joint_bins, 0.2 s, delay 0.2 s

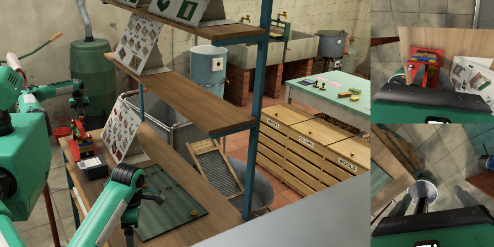R joints 72 53 -53 116 -90 115 -120, 506 -278 1186, 0 0 -100, 0 -100 0, 110. L joints 95 118 -102 58 92 -83 49, 74 939 1027, 0 -1 -100, 95 30 -1, 35. Torso joints 745. Base. Camera 621 -1097 1957, 5 90 -44, 100 -5 0

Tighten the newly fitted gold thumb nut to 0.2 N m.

127 128 128 128 127 127 128 255 130 127 126 126 128 127 212 81 129 128 128 128
